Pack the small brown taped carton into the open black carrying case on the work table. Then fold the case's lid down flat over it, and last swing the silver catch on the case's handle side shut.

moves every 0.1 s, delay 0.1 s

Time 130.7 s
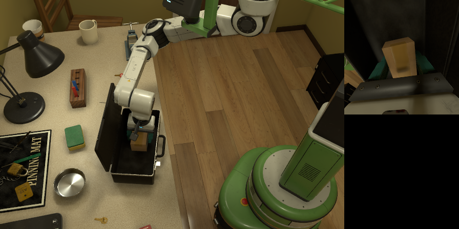C552 R467763420487599500401487507077e484699501

hold
R500497500
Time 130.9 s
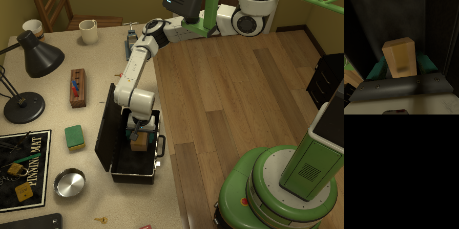C552 R467763420487599500401487507077e484699501

R500484500
R500469500
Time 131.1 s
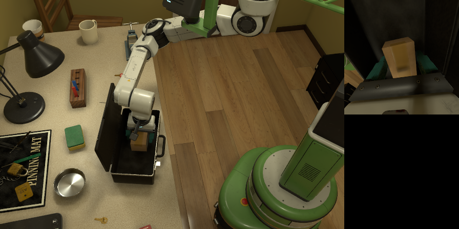C552 R467760420487599500401487507077e483698502

R500455499
R499448497e490476496
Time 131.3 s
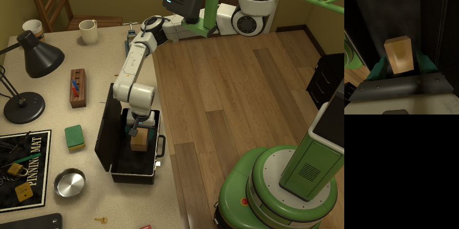C552 R467751420487599500401487507077e482693502

R499444495501500502500e489474493
R498443494501500505500e486461492
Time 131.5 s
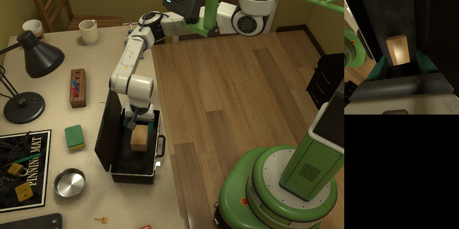C552 R466737419485599501401485507077e479688500

R498443493501500507500e485450491
R496443492500500507500e487442492
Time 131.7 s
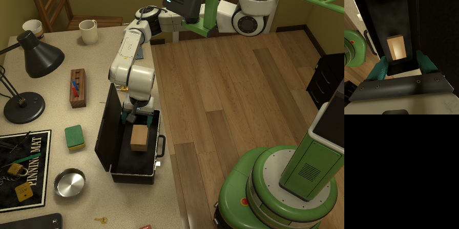C552 R466724417480598501402480507077e476677499

R488446491500500507500e491443491
R477450490501501508500e494455488
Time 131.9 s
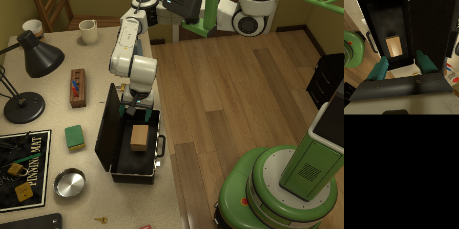C552 R462713415474597502404474507077e474665497

R464465490501500508500
R454481491500500506500
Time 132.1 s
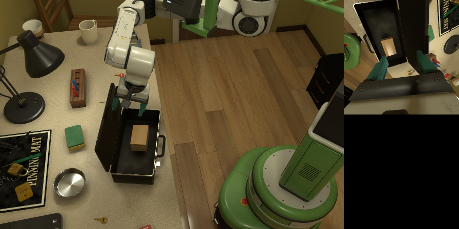C552 R454707413469595502405469507077e473658494

R454495495500500504500
R463502496500500503500
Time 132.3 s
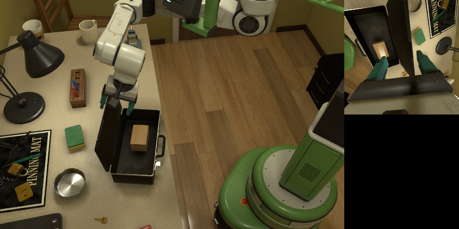C552 R445706412467594503406467507077e473657493

R479504498
hold
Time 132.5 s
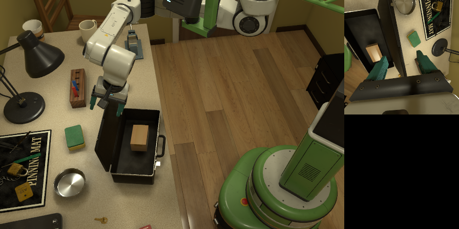C552 R441707412466594503406466507077e473657492

hold
hold
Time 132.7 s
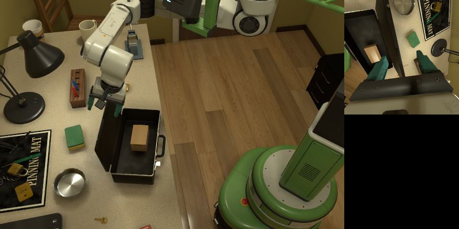C552 R441707412466594502406466507077e473657492

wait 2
R500500501
hold
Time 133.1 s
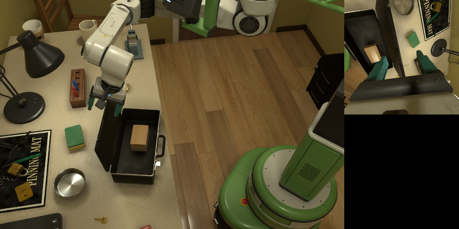C552 R441707412466594502406466507077e473657492

hold
hold
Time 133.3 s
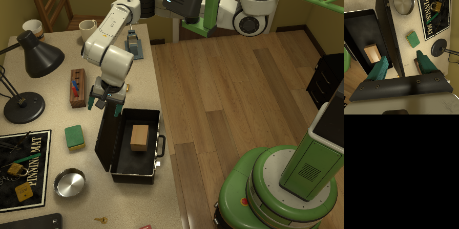C552 R441707412466594502406466507077e473657492

R501508500500500500461
R502516500
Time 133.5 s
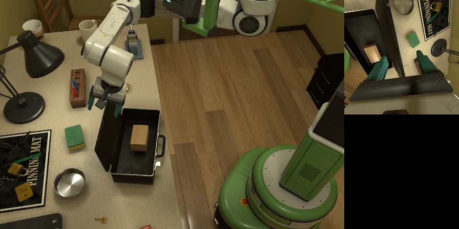C552 R441708412466594502406466507077e473658492

R502521500
R503519500
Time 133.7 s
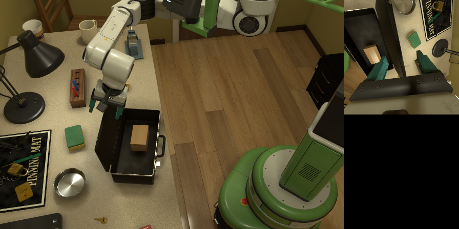C552 R442713412466594502406466507072e473660492

R508511499500500502500
R516504499500499505500
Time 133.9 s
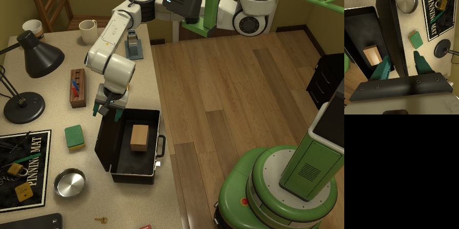C552 R444716412464593502407464507049e473662492

R523501499501499507500
R528501499501500508500
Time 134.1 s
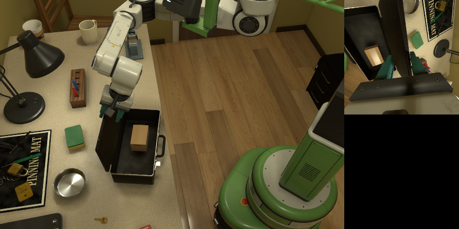C552 R448716412460592502408460506038e473661493

R532503498501501509500
R535506498500500510500
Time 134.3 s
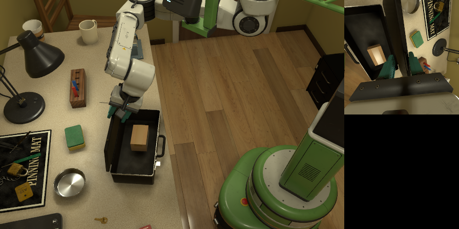C552 R454716411454589503411454506038e473660491

R537512497501500511500
R539518497501500511500e497497474
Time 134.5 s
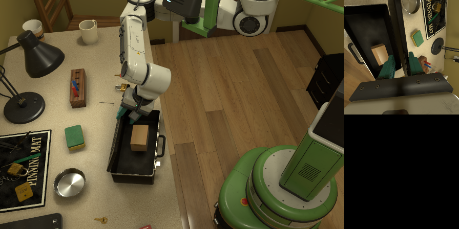C552 R464720410446584504416445506038e472660488

R537523497501500511500e497490465
R532526498501500510500e499484459
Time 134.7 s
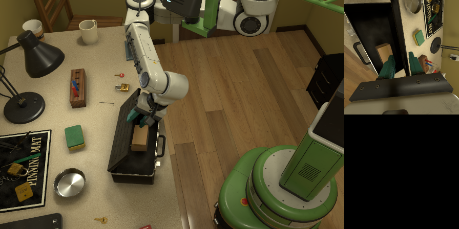C552 R472725410439579504421439505038e472658481

R526528498500500509500e500498460
R522528499500500509500e501516467
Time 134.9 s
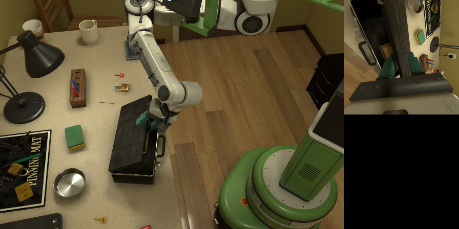C552 R477731410434575504425434505038e472657473

R517525500501500508500e501526476
R512523499501500507500e503527480
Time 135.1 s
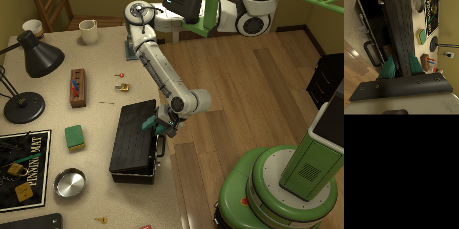C552 R480736410430571505429429505038e472663467

R508520500500500505500e504519484
R505517500500500504500e503509485
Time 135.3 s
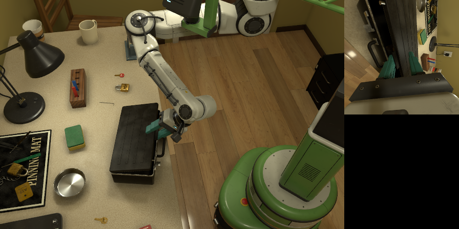C552 R481741410427568504432427505038e473667464

R502512500500500503500e503503487
R501509499501500502500
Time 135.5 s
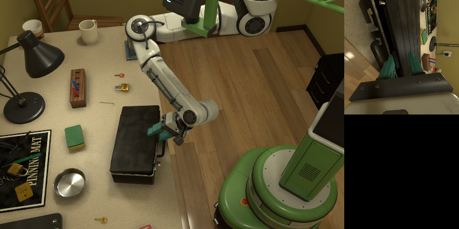C552 R482743409426567505433426505038e473668461

R501507500501500502500
R501505500
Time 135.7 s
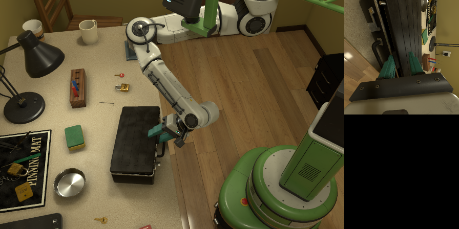C552 R482745409425566505434425504038e474669459

R501503500500500501500
R500503500
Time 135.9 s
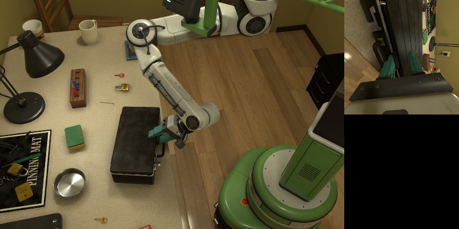C552 R482745409424565505435424504038e474669459

R500503500
R500502500500500501500
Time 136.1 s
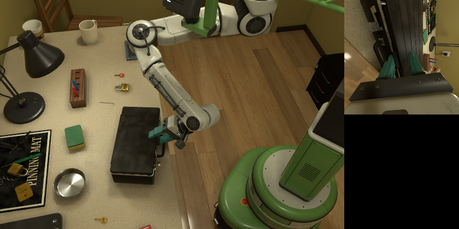C552 R482746409424565505435424504038e474670458

R500502500
R501502500
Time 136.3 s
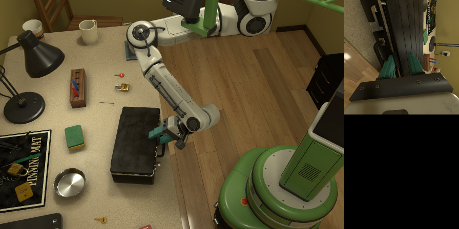C552 R482746409424565505436424504038e474670458

R505499500
R510495500
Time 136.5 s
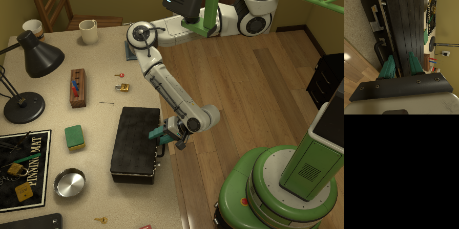C552 R483746409424565505436424504038e474671458

R514492499
R515491499
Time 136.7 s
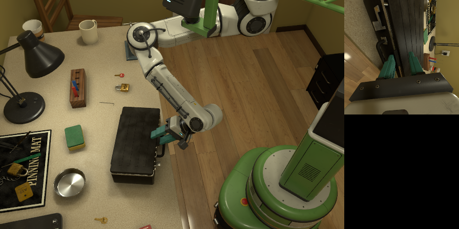C552 R485745409424565505436424504038e475671456

R511494499
hold
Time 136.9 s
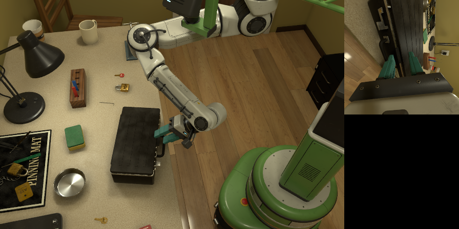C552 R488743409424565505436424504038e475671455

hold
hold
R505506488500500500462e505504485
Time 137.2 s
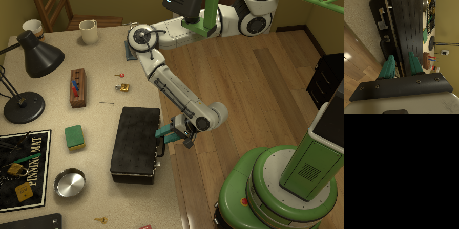C552 R488743409424565505436424504038e475671454

R510514475e511503466
R513519467e516503456
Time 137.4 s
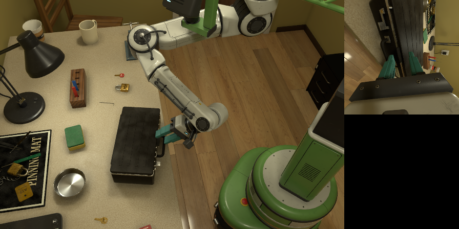C552 R489745406424565505435424504038e477672448

R513521467e518503457
R510524472e517505465
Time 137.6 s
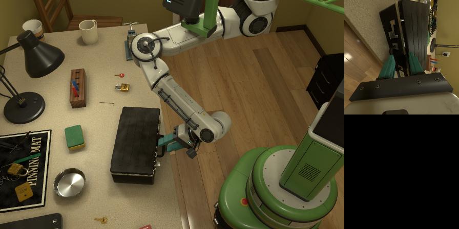C552 R492749399424564505436423504038e481673438

R506525480e514507475
R501523488e511505482
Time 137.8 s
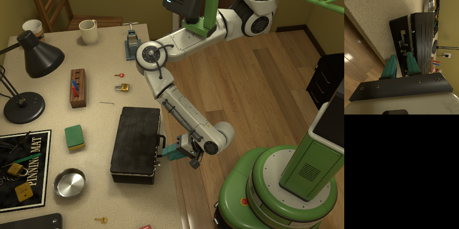C552 R494755393424564506436423504020e484674433

R497519492
R492513495
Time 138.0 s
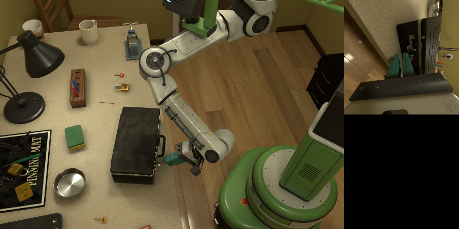C552 R493760391424564505436423504000e486675430

R488508498
R486503500
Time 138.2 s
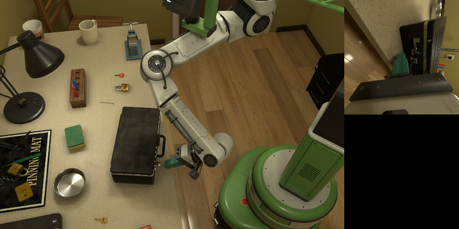C552 R491762390424565505436424504000e485676431

R486499501
R491493502
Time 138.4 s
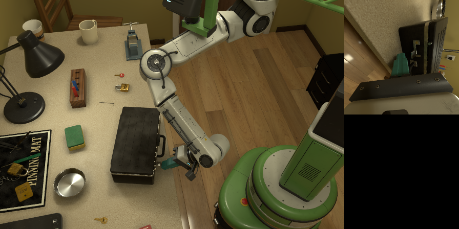C552 R489763390424565505436424504000e484675432

R496488502e494497510
R499486501e495500510
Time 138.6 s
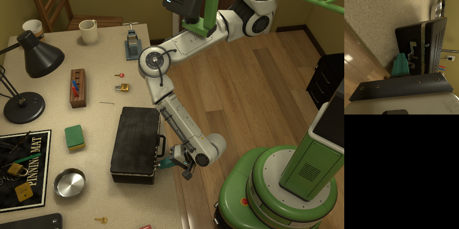C552 R487761391424565505436424504000e483674434

R500486501e495499509
R499485498e497499506
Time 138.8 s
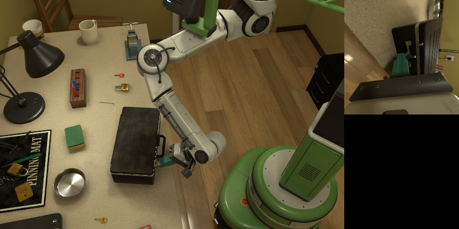C552 R487757391424565505435424504000e482674436

R499486497e498500505
R500488495
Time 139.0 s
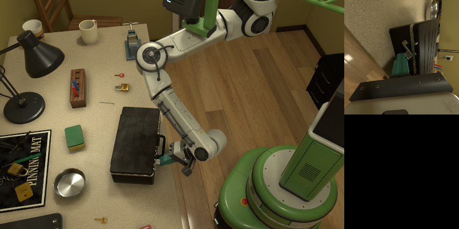C552 R487754390424565505435424504000e481674437

R500490493
R500493491e501501498
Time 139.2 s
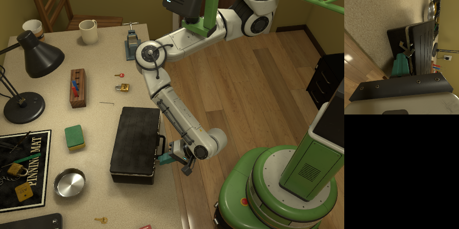C552 R487752389424565505435424504000e482673437

R499495491e501504499
R500497494e501505500
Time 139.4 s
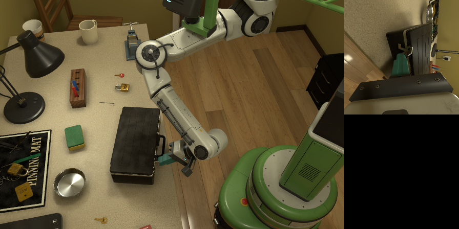C552 R487751387424565505435424504000e482674437

Re501501499
R500499500
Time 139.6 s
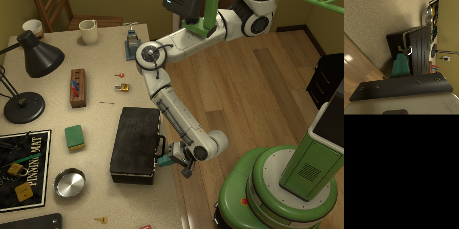C552 R487751386424565505435424504000e482674437

hold
R502499501500500501540
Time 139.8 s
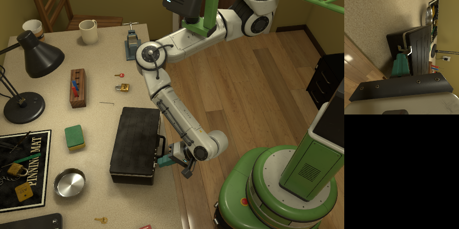C552 R487751386424565505435424504000e482674437

R513494502500500501540
R525487503500500499540
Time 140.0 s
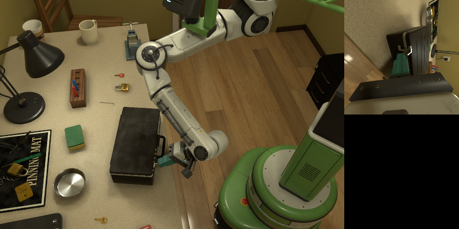C552 R487751386423564505436423504000e482674436

R529478503499500494540e499498501
R524471503499500488540e493495513
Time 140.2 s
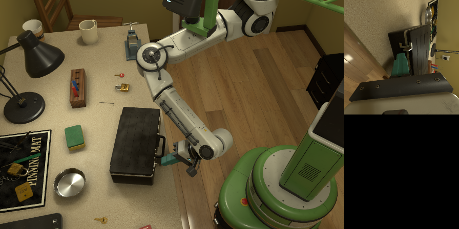C552 R495746387426567505433426505005e482673435

R519466502499500484540e489493521
R515464501499500483540e489494523
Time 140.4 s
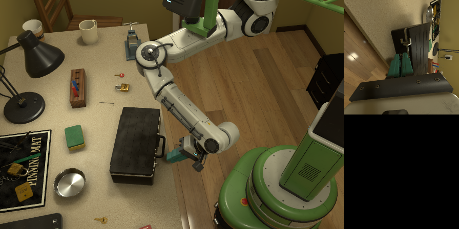C552 R498741388432573504427431505018e480672440

R511467501500500485540e492496519
R508473501500500489540e495501514
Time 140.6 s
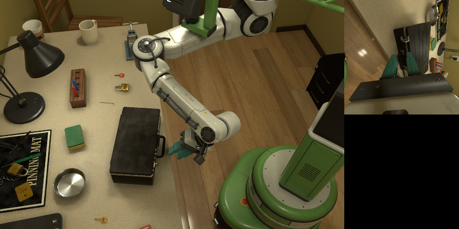C552 R502731388443582503418443505041e478671444

R505484500500500494540e498504507
R502495500500500498540e500501501
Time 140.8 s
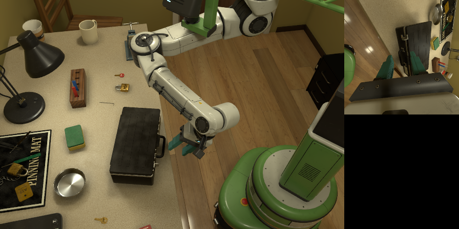C552 R503728388447584503416446505054e478672446

R500500500500500500535e500500500
hold
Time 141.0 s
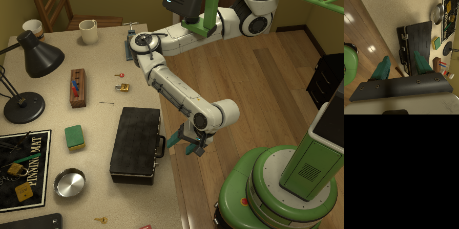C552 R503727388447585503415447505077e478671446

hold
hold
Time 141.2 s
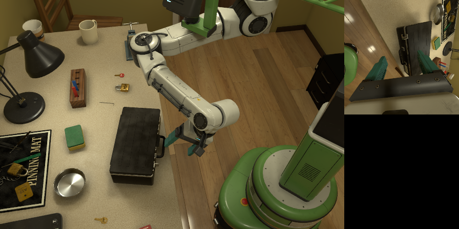C552 R503727388447585503415447505090e478672446

hold
hold
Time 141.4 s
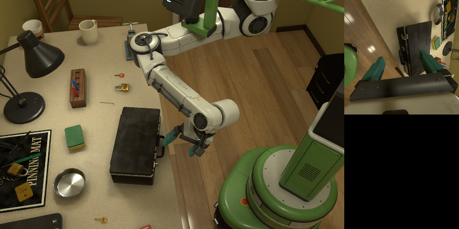C552 R503727388447585503415447505094e478672446

hold
hold
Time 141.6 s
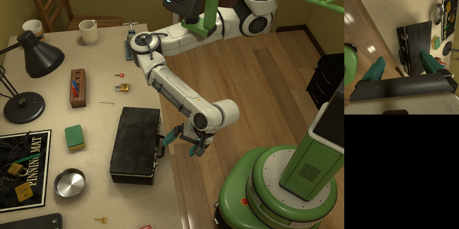C552 R503727388447585503415447505094e478672446

hold
hold
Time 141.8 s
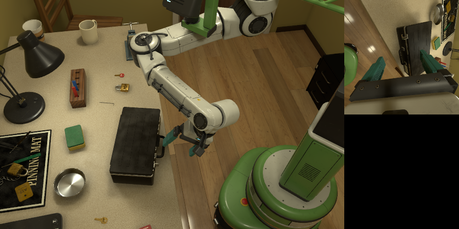C552 R503727388447585503415447505094e478672446

hold
hold
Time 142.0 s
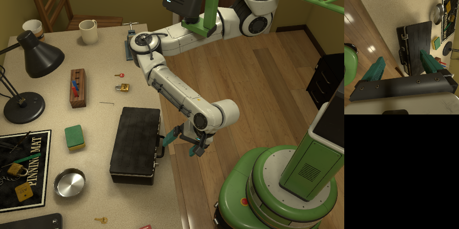C552 R503727388447585503415447505094e478672446

done
